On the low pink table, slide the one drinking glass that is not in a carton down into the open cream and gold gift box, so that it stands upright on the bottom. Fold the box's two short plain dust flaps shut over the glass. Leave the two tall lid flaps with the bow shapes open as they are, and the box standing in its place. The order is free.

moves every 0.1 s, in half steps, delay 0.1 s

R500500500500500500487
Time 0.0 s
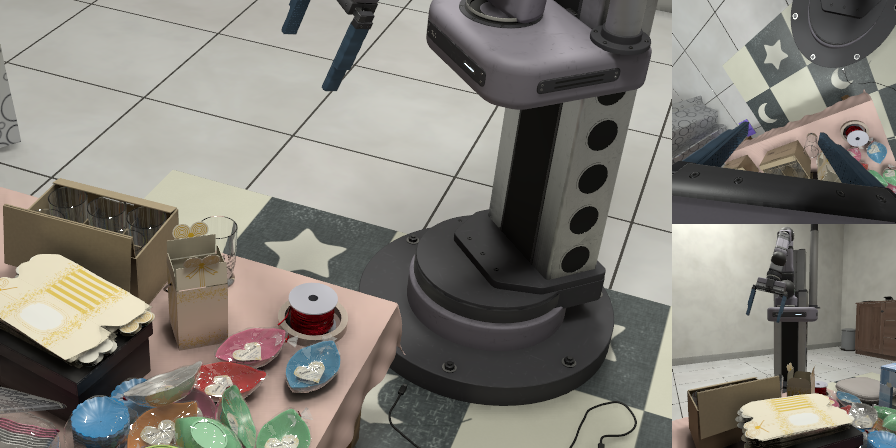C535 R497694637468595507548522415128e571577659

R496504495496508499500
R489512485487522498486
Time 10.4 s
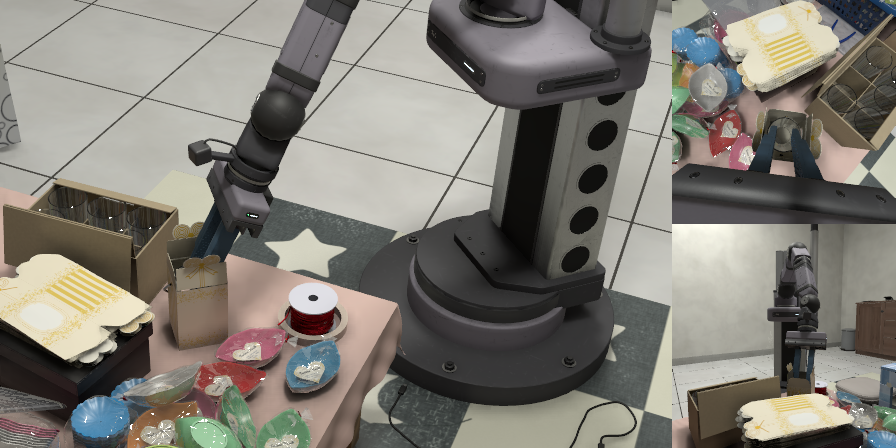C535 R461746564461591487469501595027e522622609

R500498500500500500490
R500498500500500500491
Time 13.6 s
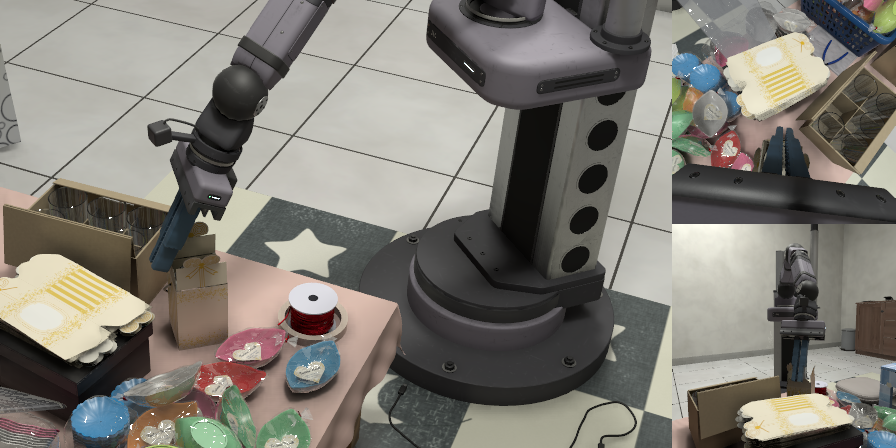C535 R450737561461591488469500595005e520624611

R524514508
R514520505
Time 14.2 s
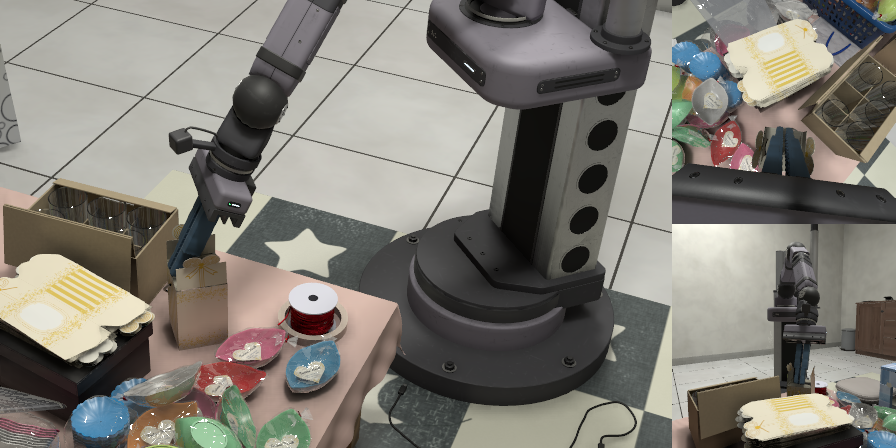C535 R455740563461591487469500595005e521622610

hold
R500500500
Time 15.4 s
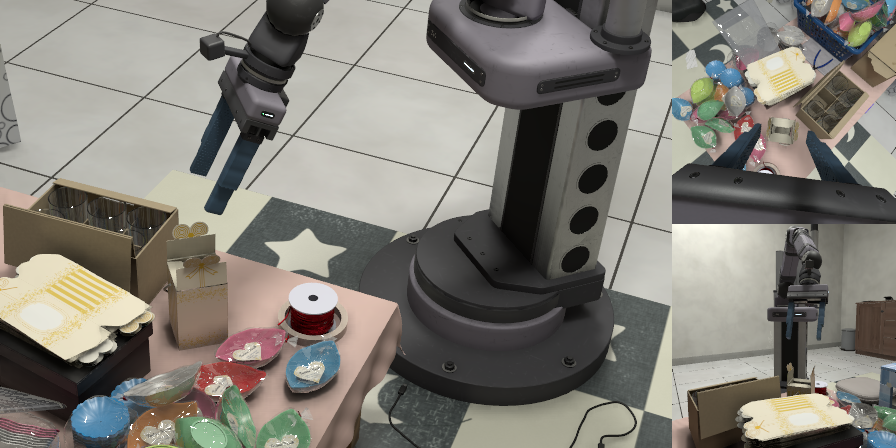C535 R465707566461591487469500595083e535598620

hold
hold
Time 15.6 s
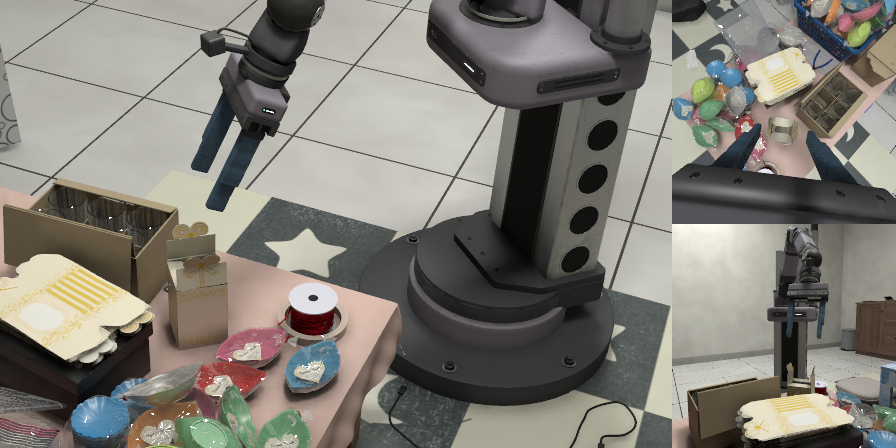C535 R465707566461591488469500595083e535598621

R500500500
hold
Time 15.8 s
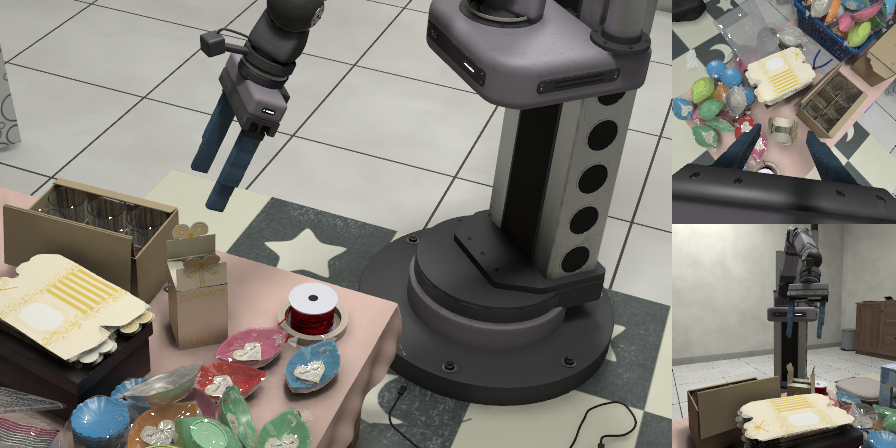C535 R465707566461591488469500595083e535598621

hold
hold
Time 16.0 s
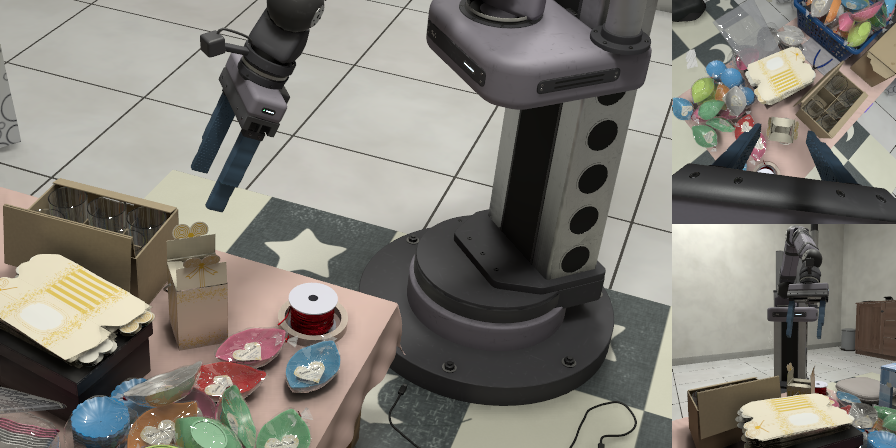C535 R465707566461591488469500595083e535598621

hold
hold
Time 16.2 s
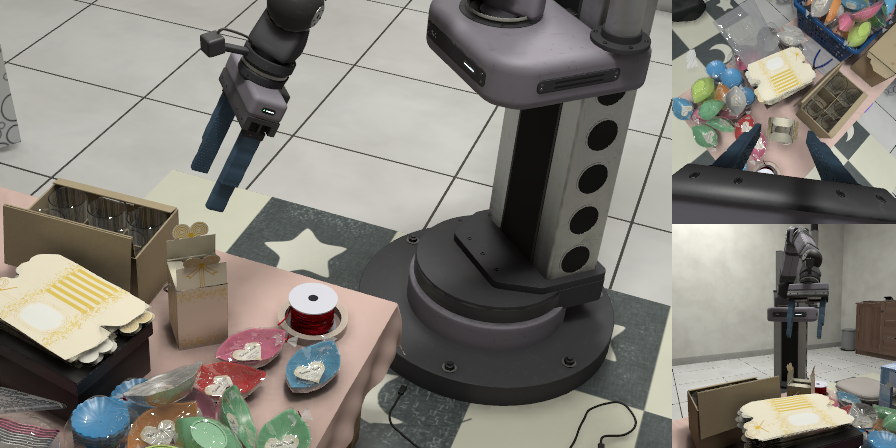C535 R465707566461591488469500595083e535598621

hold
hold
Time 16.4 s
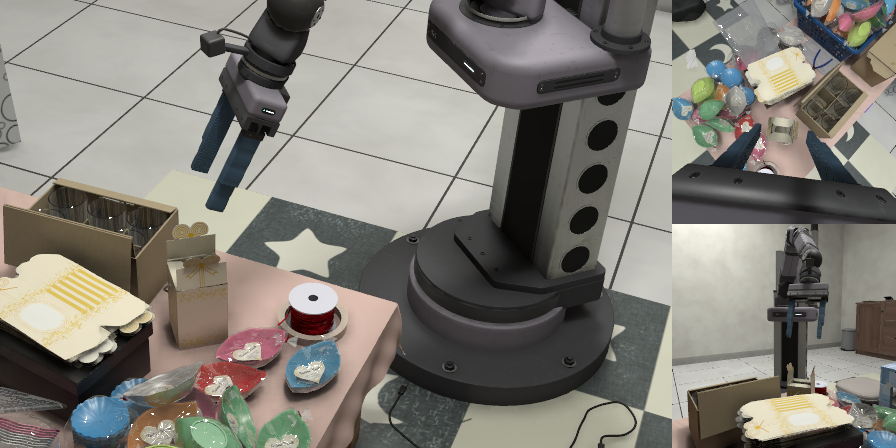C535 R465707566461591488469500595083e535598621

hold
hold
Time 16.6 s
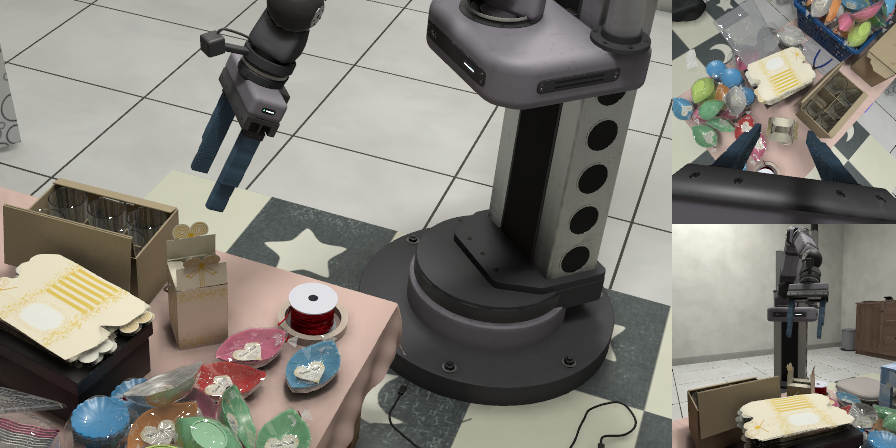C535 R465707566461591488469500595083e535598621

hold
hold
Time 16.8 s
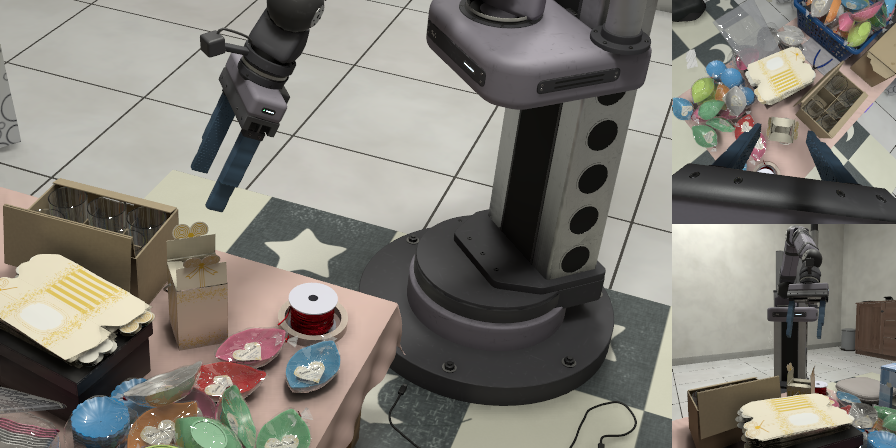C535 R465707566461591488469500595083e535598621

done
